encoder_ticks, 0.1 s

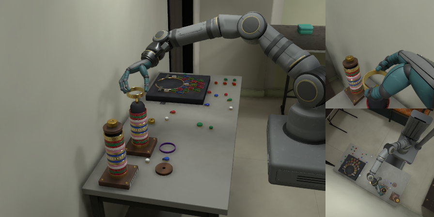R joints 37 54 38 62 35 62 -39, 612 26 238, -21 71 -67, 92 37 10, 49, tips 13 7 105, 17 63 105, 4 74 106. Torso joints 537. Base. Camera 262 980 709, 23 -85 -48, -97 -24 -4
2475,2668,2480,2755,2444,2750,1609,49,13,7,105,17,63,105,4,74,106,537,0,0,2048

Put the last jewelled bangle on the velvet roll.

2477,2678,2480,2763,2445,2741,1595,35,12,12,105,17,64,105,4,68,105,537,0,0,2048
